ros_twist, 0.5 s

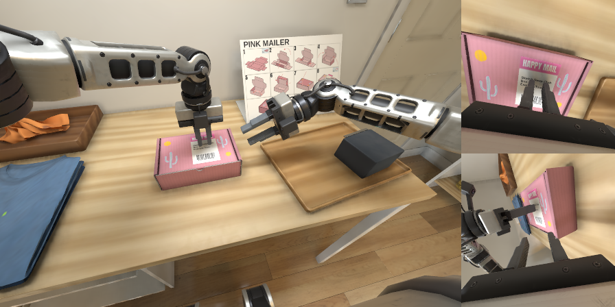R 460 -144 932, 2 90 -44, 0 -44 -90, 39. L 511 -27 891, 0 -2 -100, -1 -100 2, 16. Base. Head -13 46. Camera 119 -18 1230, 68 -15 -72, -22 -98 0

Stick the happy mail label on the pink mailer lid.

right_twist: {linear: {x: 0.024, y: -0.104, z: 0.076}, angular: {x: 0.00, y: 0.01, z: 0.01}}
right_gripper: {position: 0.044}
left_twist: {linear: {x: -0.018, y: -0.003, z: -0.007}, angular: {x: 0.02, y: 0.00, z: 0.00}}
left_gripper: {position: 0.016}
cmd_vel: {linear: {x: 0.000, y: 0.000}, angular: {z: 0.000}}
head: {pan: 0.00, tilt: 0.00}
